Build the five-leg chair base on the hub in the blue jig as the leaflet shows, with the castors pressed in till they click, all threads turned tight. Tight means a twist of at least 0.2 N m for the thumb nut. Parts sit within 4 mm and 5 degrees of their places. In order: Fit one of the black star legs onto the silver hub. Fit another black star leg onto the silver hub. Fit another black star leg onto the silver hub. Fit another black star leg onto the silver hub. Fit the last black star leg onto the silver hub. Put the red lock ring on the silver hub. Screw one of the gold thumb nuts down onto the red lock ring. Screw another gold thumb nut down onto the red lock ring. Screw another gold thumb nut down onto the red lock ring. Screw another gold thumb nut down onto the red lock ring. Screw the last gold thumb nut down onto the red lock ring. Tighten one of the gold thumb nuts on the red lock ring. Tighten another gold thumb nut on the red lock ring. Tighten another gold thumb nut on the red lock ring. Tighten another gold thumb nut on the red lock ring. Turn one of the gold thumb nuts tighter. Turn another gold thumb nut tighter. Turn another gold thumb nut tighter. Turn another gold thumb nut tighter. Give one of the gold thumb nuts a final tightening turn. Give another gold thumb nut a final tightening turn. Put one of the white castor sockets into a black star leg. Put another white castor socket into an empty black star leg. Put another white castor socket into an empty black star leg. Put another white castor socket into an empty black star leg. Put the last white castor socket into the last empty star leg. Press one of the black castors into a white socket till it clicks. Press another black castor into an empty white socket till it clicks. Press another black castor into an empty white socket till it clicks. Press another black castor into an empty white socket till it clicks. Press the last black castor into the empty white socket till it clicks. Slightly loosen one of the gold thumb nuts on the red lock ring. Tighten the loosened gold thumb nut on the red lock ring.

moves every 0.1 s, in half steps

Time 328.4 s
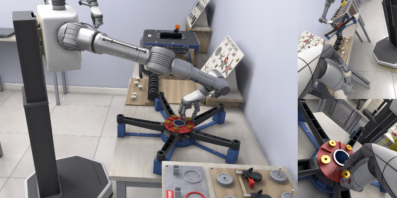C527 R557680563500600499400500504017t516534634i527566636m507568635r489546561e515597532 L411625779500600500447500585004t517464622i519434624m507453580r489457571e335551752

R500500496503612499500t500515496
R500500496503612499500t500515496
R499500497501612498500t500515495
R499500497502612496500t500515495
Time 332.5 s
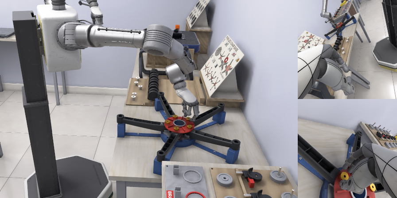C527 R557677563500600500572500430027t515529635i526573636m507573635r489543571e510571521 L411625779500600500447500585004t517464622i519434624m507453580r489457571e335551752

R496500498500392500500
R496500498502408501500
R497504496503428499500
R497510496503460499500
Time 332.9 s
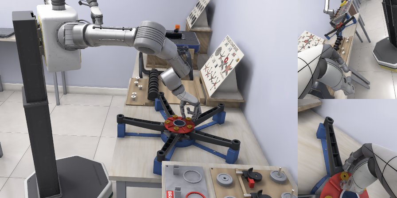C527 R557678563500600499600500491027t515529635i526573636m507573635r489543571e503566510 L411625779500600500447500585004t517464622i519434624m507453580r489457571e335551752

R497514496503486499500
hold
R498502499
hold
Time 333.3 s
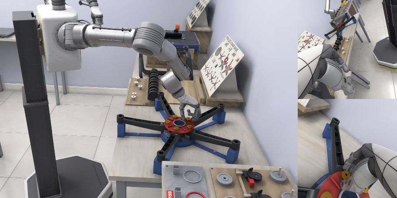C527 R557680563500600500600500497027t515529635i526573636m507573635r489543571e503567509 L411625779500600500447500585004t517464622i519434624m507453580r489457571e335551752

hold
R499498497500502500500t500503500i500497500m500498500
R499500497500504500500t501506500i500494500m500495500
R500500500500508500500m500495500
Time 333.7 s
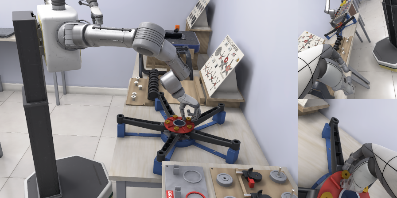C527 R557680562500600500600500495021t515532635i526569636m507570635r489543571e503567509 L411625779500600500447500585004t517464622i519434624m507453580r489457571e335551752

R498498499500510500500t500501500i500494500m500495500
R498498499500512500500i500498500m500495500
R498500499500518500500m500495500
R498500499500534500500t501506499i499496499m500499499e517506523
